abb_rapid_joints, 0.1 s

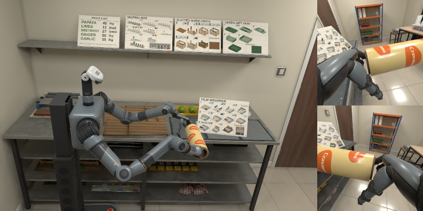R joints 37 29 -22 92 35 -61 49, 725 -122 162, 16 50 -85, 99 -12 12, 67, tips 17 -13 122, 28 97 126, 6 44 75, -13 40 67. L joints 35 27 -13 92 37 -66 41, 720 166 162, 14 -51 -85, -99 -11 -9, 72, tips 17 13 122, 29 -107 123, 6 -44 75, -13 -40 67. Torso joints 676. Base. Camera 342 -1421 1131, 9 90 -43, 100 -7 6
T_ROB_R: MoveAbsJ [37.1,28.5,-21.5,91.7,34.6,-61.1,49.5], vmax, fine, tool0;
T_ROB_R: g_MoveTo 66.6;
T_ROB_R: Set_thumb [16.7,-12.8,121.9];
T_ROB_R: Set_index [28.1,96.6,125.6];
T_ROB_R: Set_middle [5.6,43.9,75.3];
T_ROB_R: Set_ring [-13.1,40.4,66.7];
T_ROB_L: MoveAbsJ [34.7,26.7,-12.6,91.7,37.3,-65.8,40.7], vmax, fine, tool0;
T_ROB_L: g_MoveTo 72.5;
T_ROB_L: Set_thumb [17.2,13.4,121.7];
T_ROB_L: Set_index [29.2,-107.0,123.0];
T_ROB_L: Set_middle [5.6,-44.1,75.4];
T_ROB_L: Set_ring [-13.1,-40.0,66.6];
Set_torso [676.1];
Set_base [0.0,0.0,0.0];

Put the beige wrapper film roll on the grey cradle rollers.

T_ROB_R: MoveAbsJ [37.1,28.6,-21.6,92.2,34.4,-61.0,49.2], vmax, fine, tool0;
T_ROB_R: g_MoveTo 66.4;
T_ROB_R: Set_thumb [16.7,-12.2,121.7];
T_ROB_R: Set_index [28.1,95.5,125.5];
T_ROB_R: Set_middle [5.6,43.9,75.2];
T_ROB_R: Set_ring [-13.0,40.6,66.6];
T_ROB_L: MoveAbsJ [34.6,26.8,-12.8,92.2,37.2,-65.7,40.5], vmax, fine, tool0;
T_ROB_L: g_MoveTo 73.0;
T_ROB_L: Set_thumb [17.3,13.4,121.9];
T_ROB_L: Set_index [30.2,-111.7,120.7];
T_ROB_L: Set_middle [5.6,-44.1,75.3];
T_ROB_L: Set_ring [-13.2,-40.0,66.7];
Set_base [-4.8,0.0,0.0];
